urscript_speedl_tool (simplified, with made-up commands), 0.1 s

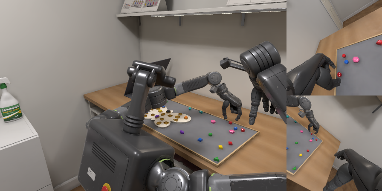R 352 316 597, 0 100 0, 77 0 63, 96, tips 15 -12 123, 21 106 124, 4 106 125, -13 107 122, -28 104 102. L 420 515 959, 0 100 0, -90 0 44, 22, tips 15 -21 125, 15 -73 126, 6 -43 74, -10 -40 66, -21 -39 60. Base. Camera 561, -2 36 93, 100 6 0

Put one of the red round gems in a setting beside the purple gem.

right: speedl(in_tool([0.000, 0.000, 0.000, 0.00, 0.00, 0.00]), a=5)
right: rq_move(0)
right: set_thumb([0.000, 0.000, 0.000])
right: set_index([0.000, 0.000, 0.000])
right: set_middle([0.000, 0.000, 0.000])
right: set_ring([0.000, 0.000, 0.000])
right: set_little([0.000, 0.000, 0.000])
left: speedl(in_tool([-0.007, 0.005, 0.075, 0.01, -0.08, -0.09]), a=5)
left: rq_move(207)
left: set_thumb([0.000, -0.031, 0.008])
left: set_index([0.001, 0.046, 0.000])
left: set_middle([0.000, 0.000, 0.000])
left: set_ring([0.000, 0.000, 0.000])
left: set_little([0.000, 0.000, 0.000])
set_base([0.000, 0.000, 0.00])
